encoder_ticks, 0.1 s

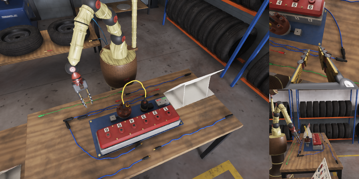R joints 54 23 14 104 40 34 84, 464 -424 148, 40 7 -92, 16 -99 -1, 35. Torso joints 218. Base. Camera 1207 -428 1059, -59 30 -75, 44 90 1
2663,2313,2207,3234,2505,2439,3001,35,218,0,0,2048

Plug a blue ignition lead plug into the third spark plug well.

2638,2405,2144,3135,2265,2498,3238,35,218,0,0,2048
